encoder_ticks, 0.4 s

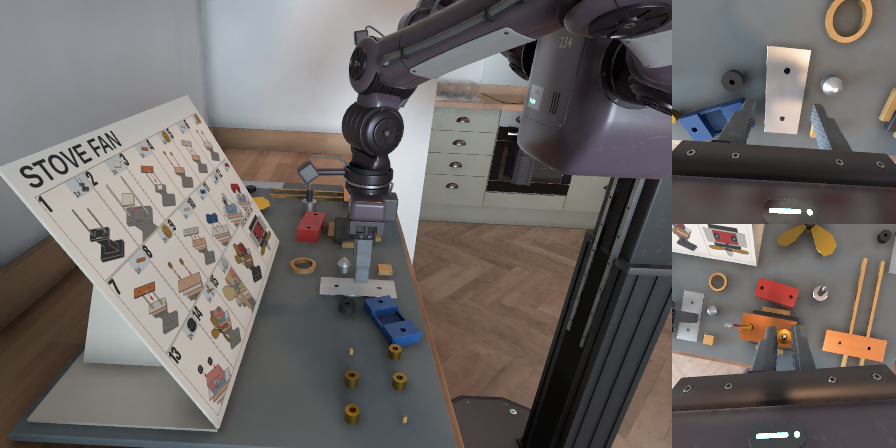R joints 127 27 -106 123 -69 1 -8, 456 -36 211, 44 11 -89, 25 -97 0, 15. L joints 112 43 -123 110 -69 9 -27, 455 205 59, 1 0 -100, 0 -100 0, 62. Torso joints 776. Base. Camera 499 789 381, 0 -91 -40, -100 -2 5
3489,2359,844,3449,1258,2059,1955,15,3326,2542,649,3296,1268,2149,1744,62,776,0,0,2048

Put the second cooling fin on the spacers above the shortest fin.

3475,2355,835,3449,1265,2040,1956,0,3326,2542,649,3296,1268,2149,1744,62,776,0,0,2048
